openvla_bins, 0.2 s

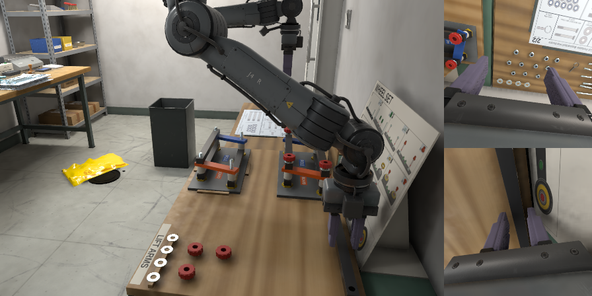R 242 181 696, 1 92 38, 98 6 -17, 32. L 229 -273 1227, 1 92 38, 19 -38 91, 94. Base. Camera 1267, -1 -92 -38

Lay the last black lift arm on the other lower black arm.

128 139 129 128 128 128 88 128 128 128 128 128 128 255 128 128 128
